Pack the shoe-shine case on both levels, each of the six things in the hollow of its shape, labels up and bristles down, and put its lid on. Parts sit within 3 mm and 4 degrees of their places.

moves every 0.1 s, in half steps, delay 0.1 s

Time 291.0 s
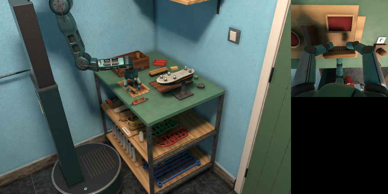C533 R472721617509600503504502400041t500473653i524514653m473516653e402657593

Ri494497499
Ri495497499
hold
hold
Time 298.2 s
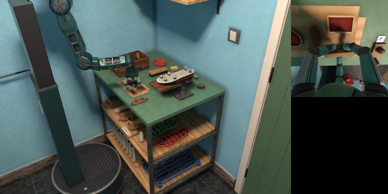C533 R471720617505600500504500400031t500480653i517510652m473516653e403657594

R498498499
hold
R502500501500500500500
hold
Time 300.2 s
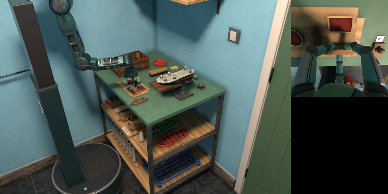C533 R471719617508600502504502400029t500476652i521512653m483510654e401657593

Rt500504500m509495496
R500496500i495497498
R498492499t500504500
R497490498497500505500
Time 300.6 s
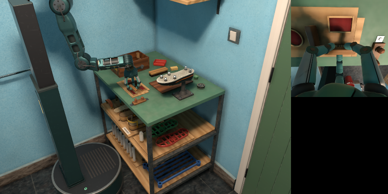C533 R471719617508600502504502400029t500477653i521512652m482510654e401657593

R495490497494500508500t500504498
R495492497493500510500
R493498496493500510500
R497500498496500507500
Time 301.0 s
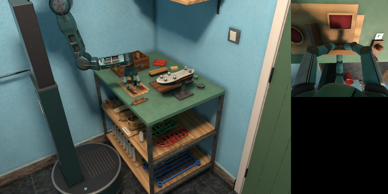C533 R470717617503600499504499400028t500477653i520512652m482510654e403657594

hold
hold
hold
hold
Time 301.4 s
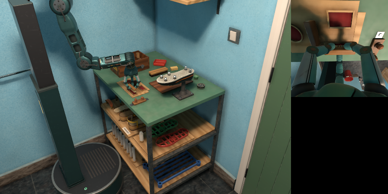C533 R470717616500600497504497400028t500477653i520512652m482510654e404657594

hold
hold
R498502499
R498506499
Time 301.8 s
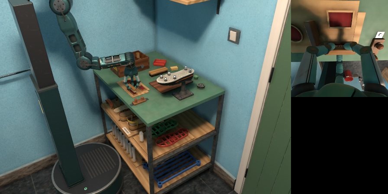C533 R470717616500600497504497400028t500477653i520512652m482510654e404657594

R496510499500502500500
R497512501
R498512499
R501512498
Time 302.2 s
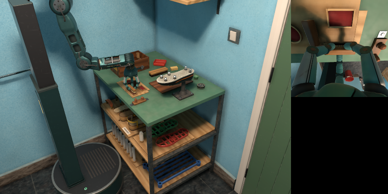C533 R469719616500600497503497400028t500477653i520512652m482510654e404657594

R500510500
R500508500
hold
hold
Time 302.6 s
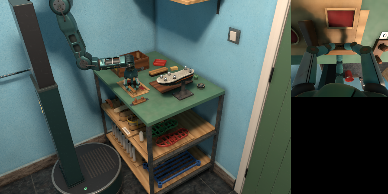C533 R469721616501600497503497400028t500477653i520512652m482510654e404657594

hold
hold
hold
Rt500493499i504502499m496502499
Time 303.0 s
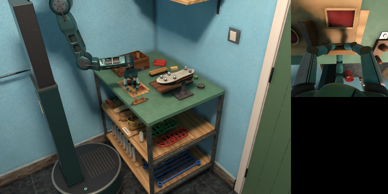C533 R469721616501600497503497400028t500477652i520512652m482510654e404657594

Rt500495498
Rt500495498m496502499
Rt500494500i505503500m495503500
Rt500496501i504503501m494503500
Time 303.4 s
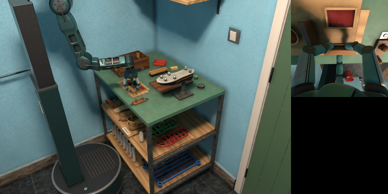C533 R469721616500600497503497400036t500472651i523513651m479512653e404657594

Rt500498502
Ri501501501
hold
hold
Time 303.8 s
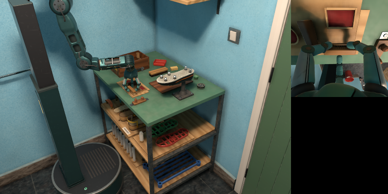C533 R469721616500600497503497400045t500469652i527516652m474515653e404657594

hold
R500492500t500495500i504502500m495503500
R500484500t500489500i509505500m490506500
R503470499502502497500i509505500
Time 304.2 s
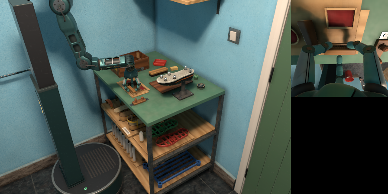C533 R469721616501600497503497400047t500468653i528516653m473516653e404657594

R508456496506504492500
R516444484509510482500
R521440473512516472500
R528436458515524460500
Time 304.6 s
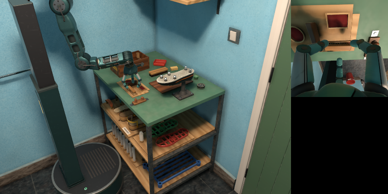C533 R471712615507600501499501400067t500458653i536521653m464521653e401657593

R534432446516530451500
R533424433514536450500
R527418424511538452500
R520414420507538457500
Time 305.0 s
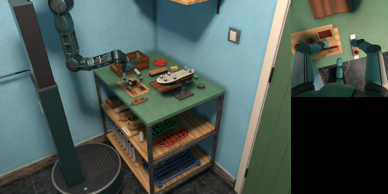C533 R479697604540591507481516403068t500458653i536521653m463521653e388658592

R512410417504540462500
R504408414502540465500
R496410413503540471500
R487412412503540478500
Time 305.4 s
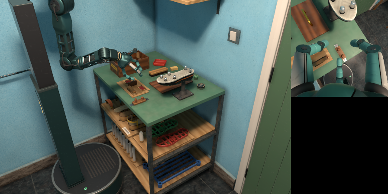C533 R482677586565576496461529413068t500458653i536521653m463521653e379658596

R481414413502540482500
R481426420504536486500
R481438432507532490500
R484456448503524495500
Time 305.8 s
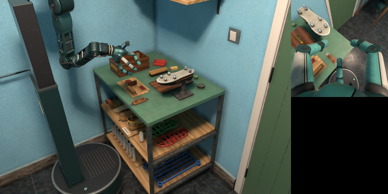C533 R479659567572567479443539427068t500458653i536521653m463521653e379658599

R488472468501516498500
R496488485501508498500
hold
R500500500
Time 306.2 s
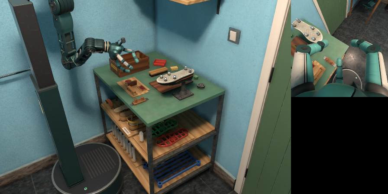C533 R476652559570565472435542436068t500458653i536521653m463521653e381658598

hold
hold
B500500506
B501500516
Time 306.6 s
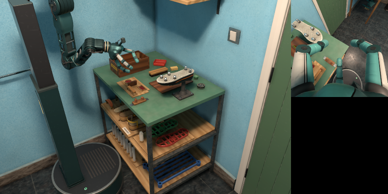C533 R476652559570565472435542436068t500458653i536521653m463521653e381658598

B502500529
B502500540
R500500503 B502500550
B503500558
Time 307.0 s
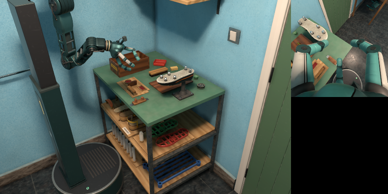C533 R478652568572565477440542432068t500458653i536521653m463521653e380658599

R499500502 B504500565
B504500572
B504500577
B504500579
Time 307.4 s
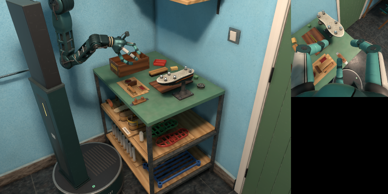C533 R480652589575565491454542422068t500458653i536521653m463521653e377658601

B504500579
B504500579
B504500576
B504500572
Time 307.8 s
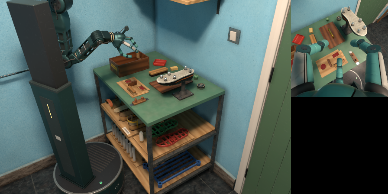C533 R477652616575565509474542413068t500458653i536521653m463521653e374658603

B503500565
B503500557
B503500548
B502500539
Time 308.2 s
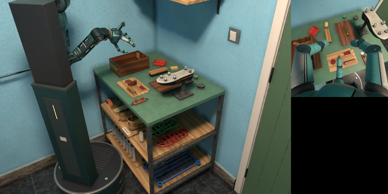C533 R469652637572565524492542410068t500458653i536521653m463521653e371658604

B501500528
B501500516
R502500498
hold
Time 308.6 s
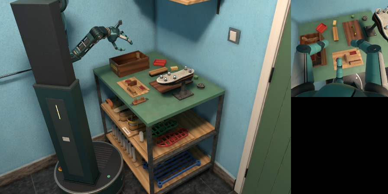C533 R464652645570565530500542409068t500458653i536521653m463521653e369658604

hold
hold
hold
hold
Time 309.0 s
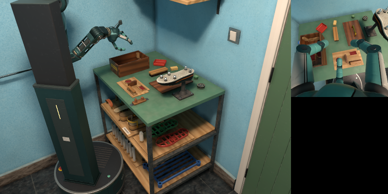C533 R464652645569565530500542409068t500458653i536521653m463521653e369658604

R500504500
R500512500e500512500
R500522500e502524500
R500532500e502536500
